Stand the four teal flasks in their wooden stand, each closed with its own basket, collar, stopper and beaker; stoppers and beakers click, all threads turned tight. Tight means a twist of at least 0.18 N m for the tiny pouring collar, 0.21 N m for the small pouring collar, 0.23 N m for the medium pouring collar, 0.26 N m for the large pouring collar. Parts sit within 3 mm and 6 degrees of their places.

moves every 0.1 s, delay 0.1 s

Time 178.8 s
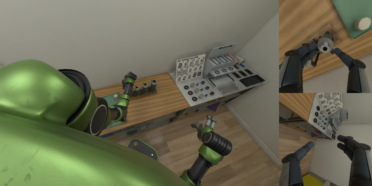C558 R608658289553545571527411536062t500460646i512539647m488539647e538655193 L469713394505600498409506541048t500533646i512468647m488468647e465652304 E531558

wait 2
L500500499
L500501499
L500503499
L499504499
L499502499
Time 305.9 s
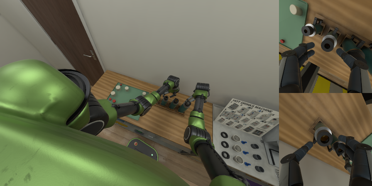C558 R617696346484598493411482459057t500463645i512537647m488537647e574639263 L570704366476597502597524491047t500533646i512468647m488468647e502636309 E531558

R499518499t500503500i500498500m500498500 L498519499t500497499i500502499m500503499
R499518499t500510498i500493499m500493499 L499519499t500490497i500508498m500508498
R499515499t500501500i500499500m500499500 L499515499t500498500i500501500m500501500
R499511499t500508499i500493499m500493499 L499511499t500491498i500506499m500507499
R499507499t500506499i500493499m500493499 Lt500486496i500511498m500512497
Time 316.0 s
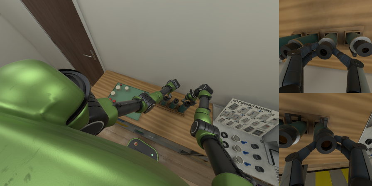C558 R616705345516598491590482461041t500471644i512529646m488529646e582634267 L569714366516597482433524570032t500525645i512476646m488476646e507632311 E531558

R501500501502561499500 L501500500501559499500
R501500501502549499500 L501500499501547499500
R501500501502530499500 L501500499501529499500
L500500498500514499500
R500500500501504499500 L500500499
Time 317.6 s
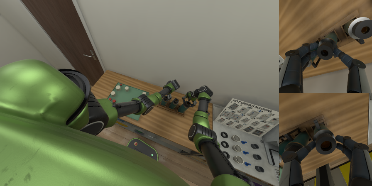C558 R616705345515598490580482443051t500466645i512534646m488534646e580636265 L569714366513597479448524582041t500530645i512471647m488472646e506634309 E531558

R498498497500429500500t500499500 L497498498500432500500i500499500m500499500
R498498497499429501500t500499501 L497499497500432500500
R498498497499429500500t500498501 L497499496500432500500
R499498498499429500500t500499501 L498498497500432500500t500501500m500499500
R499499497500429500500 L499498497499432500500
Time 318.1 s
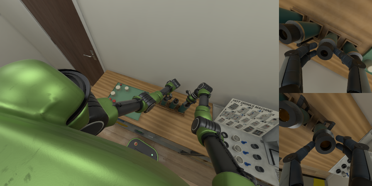C558 R616705345516598508588482543054t500464645i512535646m488535646e583629272 L569714366525597501403525498042t500530645i512470647m488471646e508631312 E531558

R500498497499429501500 L499498497499432500500
R500498497499430500500 L500499497499431500500
R500498498499430500500 L500499497499431500500
R499499498500429500500 L500498498500431500500
R500499499500429500500 L500498498500432500500
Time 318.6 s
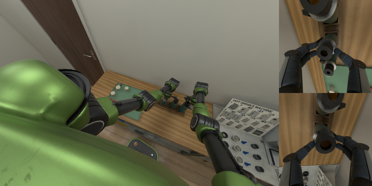C558 R617705345500598518505482598054t500464646i512535646m488535646e581626275 L569714365512597521452525416043t500531645i512470647m488471646e508629314 E531558

R500499499500429499500 L500498499500432500500
R500499499500429499500 L501499499499432500500
R500498500500429499500 L501499499499432499500
R500499500500429499500 L501499500500432499500
R500499500500429499500 L500499500500432499500
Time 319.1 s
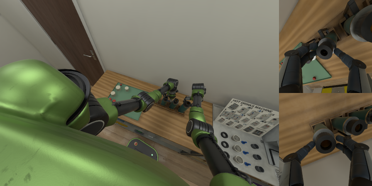C558 R617705345484598509416482551054t500464646i512535646m488535646e577633271 L570713366488597521548524416043t500531645i512470647m488471646e506631313 E531558

R499499500500431499500 L500499501500433500500
R500499500501440499500 L500499501500441499500
R500499500501452499500 L500499500501453499500
R500499500501470499500 L499499499501471499500
hold
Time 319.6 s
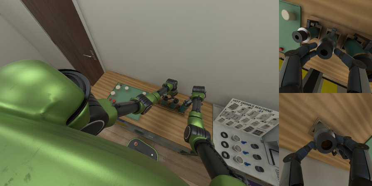C558 R617705346484598493408482465054t500464646i512535646m488535646e574639264 L570713366476597504596524484043t500531645i512470647m488471646e503634311 E531558

hold
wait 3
Rt500504500i500496500m500496500 Lt500497500i500504500m500503500
R499499498t500505500i500495500 Lt500496500i500505500m500504500
Rt500505500m500495500 Li500505500
Rt500505500i500496500m500496500 Lt500496500i500504500m500504500
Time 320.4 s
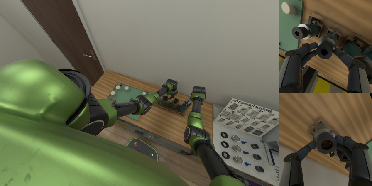C558 R617705346485599493411483458048t500467646i512532646m488532646e574640263 L570713366476597503597524490038t500528645i512473647m488473646e503635310 E531558

Rt500505499 Li500503499m500501500
Rt500512496i500491498m500491498 Lt500490497i500509497m500507498
Rt500519493i500485496m500485496 Lt500482493i500515495m500513496
Rt500519494i500484496 Lt500480493i500516495m500515496
Rt500519495i500483496m500484497 L499499499t500480493i500518495m500515496
Rt500518495
R499498499500502500500t500517495m500485497 L499499499500501500500
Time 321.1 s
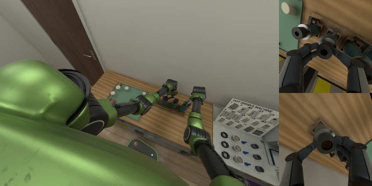C558 R617705345484599493411483458041t500471645i512529646m488529646e574640263 L570713366476597503597524490032t500524644i512475646m488477646e503635310 E531558

R499499498500510500500i500485497m500486497 L499499498500509500500
R500499498500521500500t500516496i500486497m500488497 L499500498500521500500
R499500497500539500500t500515496i500487497 L498500497500539501500
R499500497500555500500t500514496m500489497 L497500497500554501500
R499500497500566500500t500513497i500488497 L497500497500563500500
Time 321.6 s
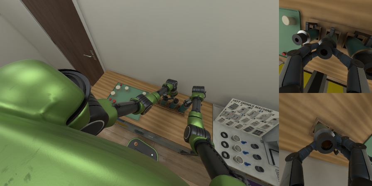C558 R617705345482598500402482496041t500471645i512529646m488529646e575638265 L570714366478597512585525454031t500525644i512475646m488477646e504634311 E531558

R499500497499570500500 L497500497499567500500
R499500497499571500500m500489498 L497500497499568500500
R498500498499571500500 L496500498499568500500
R498500498500571500500 L496500498500568500500
R498500498500571500500 L496500499500568501500
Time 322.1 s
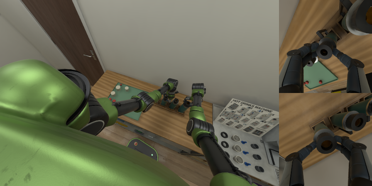C558 R617705345489598514441482578041t500471645i512529646m488529646e577632272 L569714366497597524515524404031t500524644i512475646m488477646e506631313 E531558

R498500498500571500500 L497500499500568501500
R498500499500571501500 L497500500500568501500
R498500499500570501500 L497500500500568501500
R498500500500570501500 L497500500500568501500
R498501500500571501500 L498500500500568501500
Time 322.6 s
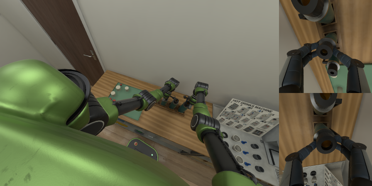C558 R616705345508598516540482590041t500471645i512529646m488529646e582626276 L569714366519597515426525437031t500524644i512475646m488477646e509628314 E531558

R498501501501571501500 L498501501501568500500
R498501501501571500500 L498501501501568500500
R499501501501571500500 L499501501501568500500
R500501501501572500500 L500501501501568500500
R500501502502572500500 L501501502501568500500
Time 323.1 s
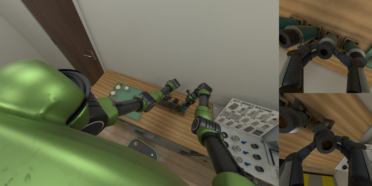C558 R616705345518598500598482509041t500471645i512529646m488529646e583629272 L569714366523597491408525530031t500524644i512475646m488477646e509630313 E531558

R501501502502572500500 L501501501501568500500
R501501502502570499500 L501501501501567499500
R502501501502561499500 L501501500501559499500
R501501501502549499500 L501501500501547499500
R501501500502530499500 L501501500501529499500
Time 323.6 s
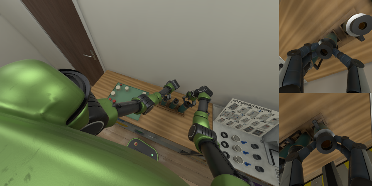C558 R616706346509598485555483418041t500471645i512529646m488529646e580637264 L569714367504597476478525594031t500524644i512475646m488477646e506634310 E531558

R501500500501515499500 L500501499501514499500
hold
Rt500512497
Ri500489497
Rt500509498i500491498m500492498 Lt500486496i500514496m500511497
R500500500501499499500t500503500i500497500m500497500 L500500499500499499500t500495499i500505499m500504499
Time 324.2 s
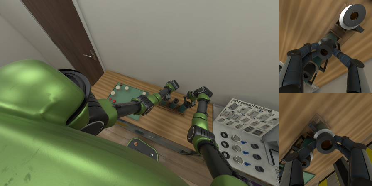C558 R616706346507599484543483412041t500471645i512529646m488529646e579638263 L569714367502597476490524597031t500524644i512475646m488477646e505634309 E531558

R501499501500497499500t500499500i500501500m500501500 L500499499500497499500t500501500i500499500m500499500
R500499500500492499500t500498500i500503500m500503500 L500499499500492499500t500502500i500498500m500498500
R500499500500484499500t500497500i500504500m500504500 L499499499500485499500t500503500i500497500m500497500
R499499499501468499500t500496500i500504500m500505500 L498499499500469500500i500497500m500497500
R499499498501451499500 L497499498500454500500t500502500
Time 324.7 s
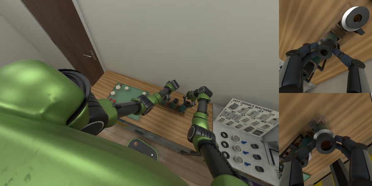C558 R616706346510598485559482421049t500467645i512533646m488533647e579637264 L569714367506597477474524593038t500528644i512472647m488473646e505634309 E531558

R498499498501440500500 L497499498500443500500
R498498498500435500500 L497499497500439500500
R498498497500434501500i500501500 L498498498500438500500i500499500m500499500
R499498497499434501500 L498498497500437500500t500501500
R499498497499435501500 L498499497500437500500t500501501m500498501
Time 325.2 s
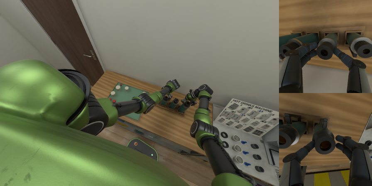C558 R616706345518598499598482492053t500465645i512535646m488535647e582633268 L569714366522597488415525546041t500529644i512471647m488472646e507632311 E531558

R499498498500435500500t500499500 L498499497500437501500t500501501
R499499497500435500500 L498499497500438501500m500499500
R499499497500434500500 L498498496499438500500t500501500
R499498497499434500500 L499498497500438500500
R500498497499434500500 L499498497500438500500t500501500
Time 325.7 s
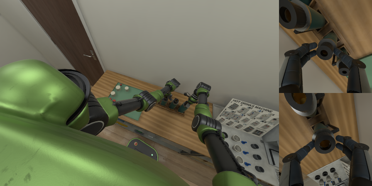C558 R617706345511598515560482578054t500464645i512535646m488535647e583626275 L569714366522597511413525457043t500531645i512470647m488470646e509629313 E531558

R500498498499434500500 L500498498500438500500
R500499498500434500500 L500499497499437500500
R500499499500435500500 L500499498499437499500
R500499498500435499500 L500499498500437499500
R500498499500434499500 L500499499500438500500
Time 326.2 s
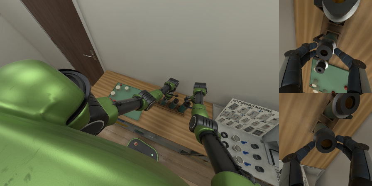C558 R617705345492598516459482589054t500464645i512535646m488535647e579629274 L569714366502597524493525403044t500531645i512470647m488470646e507630314 E531558

R499499499500434499500 L500498499500438500500
R499499500500434499500 L501499499500438499500
R500499500500435499500 L501499500500438499500
R499499500500435499500 L501499501500438499500
R499499500500436499500 L500499501500439500500
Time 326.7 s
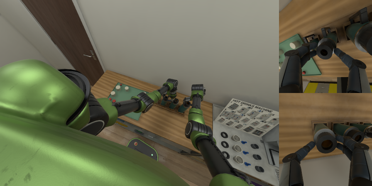C558 R617705345482598504405482524054t500464645i512535646m488535647e576635269 L570714366483597517568525431044t500531645i512470647m488470646e505632312 E531558

R499499500501443500500 L499499500500445500500
R500499500501453500500 L500499500500455499500
R500499499501471500500 L499499499501472499500
R500499499501486499500 L499499499
R499499499
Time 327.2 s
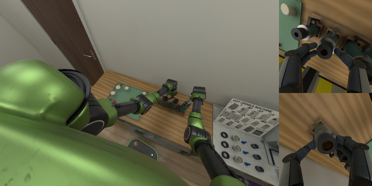C558 R617705345484598492412482455054t500464645i512535646m488535647e574639263 L570714366476597502596524489044t500531645i512470647m488470646e503635311 E531558

hold
hold
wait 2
Rt500504500i500495500m500495500 Lt500495500i500505500m500504500
R498499499
Rt500504500i500495500m500495500 Li500505500m500504500
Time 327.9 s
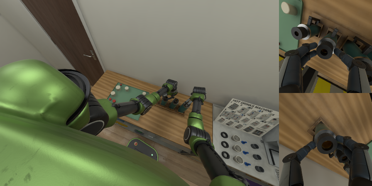C558 R617705345485599492413483454051t500465645i512533647m488534647e574640263 L570714366476597503597524490041t500529645i512472647m488472646e503635310 E531558

Rt500504500i500496500m500501500 Lt500496500i500504500m500504500
Rt500502500i500499500m500498500 Lt500496499i500503499m500502500
Rt500508499i500494499m500493499 Lt500489497i500508498m500507499
Rt500516496i500487497m500486497 Lt500482494i500513496m500512497
Rt500520494i500483496m500483496 Lt500482494i500514496m500514496
Rm500485496 Lt500481493i500516495m500515495
R499498499i500483495m500484496 Lm500516495
R499498499500505500500t500517495i500484496m500485496 L498499499500505500500t500481493i500516495
R499499499500514500500t500516496i500485496m500486497 L498499498500513500500m500516495
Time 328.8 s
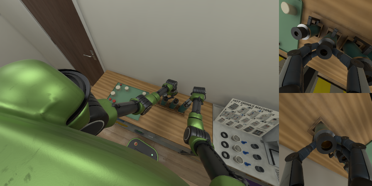C558 R617705345485599492413483454041t500471644i512529646m488529646e574640262 L570714366476597503597524490032t500524644i512476646m488475646e503635310 E531558

R499500498500530500500 L498500498500528500500t500480493i500517495m500517495
R499500498500547500500t500515496i500486497m500487497 L498500497500543500500
R500500497500560500500 L498500497500555500500
R500500497499566500500 L497500497500561500500
R499500497499568500500 L497500497499563500500
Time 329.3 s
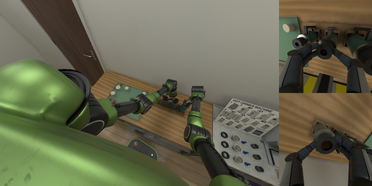C558 R617706345483598502402482511041t500471645i512529646m488529646e575636267 L570714366481597515577524441031t500524644i512476646m488475646e504633312 E531558

R499500498499568500500 L497500498499564501500
R498500498500568500500 L497500498500563501500
R498500498500568500500 L496500498500563500500
R498500498500568501500t500514497 L496500499500563500500
R498500498500568501500 L496500500500563501500
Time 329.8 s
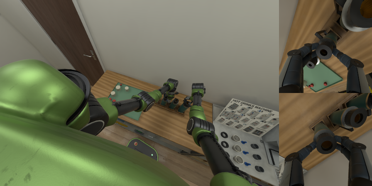C558 R617706345492598516449482584041t500471644i512529646m488529646e578630273 L569714366499597525505525403031t500524644i512476646m488475646e507630314 E531558

R498500499500568501500i500487497 L497500500500563501500
R497500499500568501500m500488498 L497500500500563501500
R497501500500568501500 L497500500500564500500
R497501500501568501500 L498500501500564500500
R498501500501569501500 L498500501501563500500
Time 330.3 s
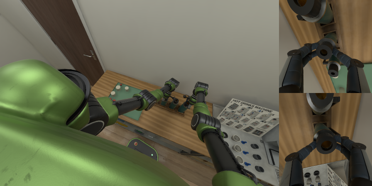C558 R616706345511598514554483582041t500471645i512529646m488529647e583625276 L569715366521597513419524447031t500524644i512476646m488475646e509628314 E531558

R498501501501569501500 L499500502501563500500
R499501501501569501500t500513497i500488497m500489497 L499500501501563500500
R499501501502568500500t500512497 L500500502501564500500
R499501502502568500500 L500500501501564500500
R500501502502569500500 L501500501501564500500
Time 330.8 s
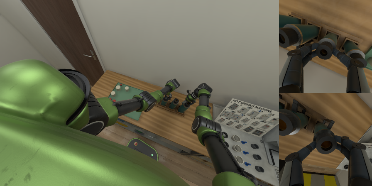C558 R616706345518598498598482496042t500470645i512529646m488529647e583631270 L569715367523597490410525536031t500524644i512476646m488475646e508630312 E531558

R500501501501566500500 L501500500501561500500
R501501501501561499500 L501500500501556499500
R501500501501552499500t500514496i500488497 L501500500501548499500
R501500501502543499500 L501500499500539499500
R501500500502531499500m500488497 L501500499500528500500
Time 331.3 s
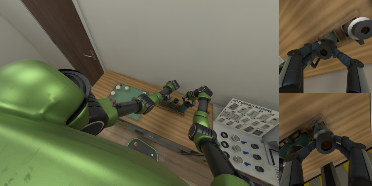C558 R616706346509598485557482420041t500470644i512528646m488529647e579637264 L569715367508597477467524591031t500524644i512476646m488475646e506633310 E531558

R500500500501517499500t500515497i500487497 L500500499
Ri500486497m500487497 L499500499500506499500
hold
hold
hold
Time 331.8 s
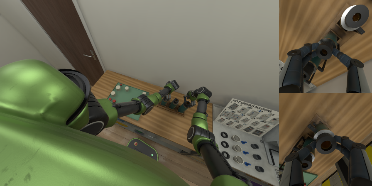C558 R616706346506598484539483410041t500470645i512528646m488529646e579638263 L569715367503597476485524596031t500524644i512476646m488475646e505634310 E531558

R500500499500507500500t500519495i500483496m500484496 L500500499500507500500
R500500499500513500500t500520494i500483495 L500500499500513500500
R500500499500516500500t500521494i500482495m500483496 L500500499500516500500
R499500499500513499500 L499500498500514500500
R499500499500508499500
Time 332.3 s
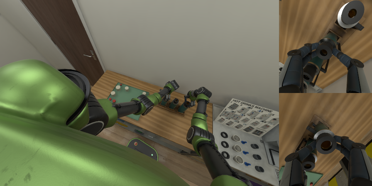C558 R616706346504599483525483405041t500471645i512528646m488529646e578639262 L569715367499597476500524597031t500524644i512476646m488475646e505634309 E531558

L499500499
hold
hold
hold
R500500499500507500500 L499500498500508499500
R500500499500514500500 L500500498500514499500
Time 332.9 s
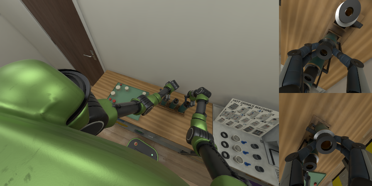C558 R616706346503599483520483404041t500471645i512528646m488529647e577639262 L569715367498597476504524597031t500524644i512477646m488475646e505635309 E531558

R500500499500517500500 L500500498499517500500
R500500499500514500500 L500500499499515500500
R500500499500509500500
hold
Lt500481494m500517494
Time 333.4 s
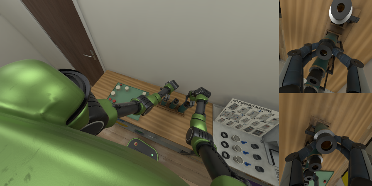C558 R616706346500599483504483402041t500471645i512528646m488529647e577640261 L570715367494597477521524595031t500524644i512477646m488476646e505635309 E531558

L499499498500502500500
hold
hold
R500500498500507499500 L500500498499506499500
R500500498499511499500 L500500498499511499500
